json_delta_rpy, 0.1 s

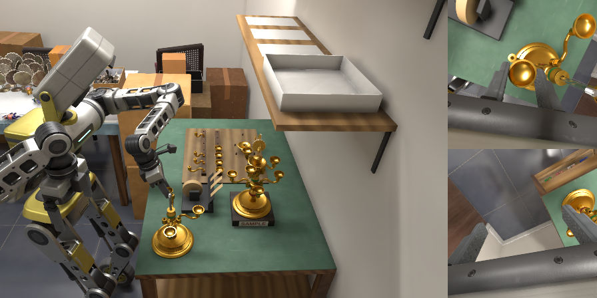R 280 -319 348, 0 0 -100, 0 100 0, 110. L 407 -33 184, 35 12 -93, 45 -89 5, 37. Base. Camera 735 -818 966, -14 80 -58, 98 21 5

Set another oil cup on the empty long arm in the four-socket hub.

{"left": {"position": {"x": 0.3, "y": 2.5, "z": -1.0}, "grip": 0.00}}
